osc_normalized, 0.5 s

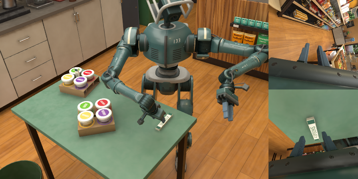R 451 -14 76, -44 22 -87, -45 -89 0, 50. L 588 307 238, 91 -1 -41, 31 -66 69, 24. Base. Camera 1524 92 1048, -80 -17 -58, -16 98 -6

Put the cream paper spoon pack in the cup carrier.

[-0.024, 0.016, -0.310, 0.000, 0.000, 0.000, 0.09, 0.000, 0.000, 0.000, 0.000, 0.000, 0.000, 0.56, 0.000, 0.000, 0.000]
